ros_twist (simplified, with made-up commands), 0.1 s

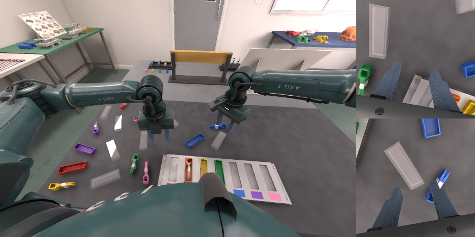R 482 -88 72, -1 0 -100, 65 76 -1, 44. L 370 150 72, 1 0 -100, 29 -96 1, 44. Base. Head 13 46. Camera 108 18 468, 68 16 -72, 22 -97 0

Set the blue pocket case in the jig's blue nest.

right_twist: {linear: {x: -0.110, y: 0.205, z: -0.001}, angular: {x: 0.00, y: 0.00, z: 0.00}}
right_gripper: {position: 0.044}
left_twist: {linear: {x: 0.052, y: 0.202, z: -0.018}, angular: {x: -0.07, y: -0.02, z: 0.12}}
left_gripper: {position: 0.044}
cmd_vel: {linear: {x: 0.000, y: 0.000}, angular: {z: 0.00}}
head: {pan: 0.00, tilt: 0.00}
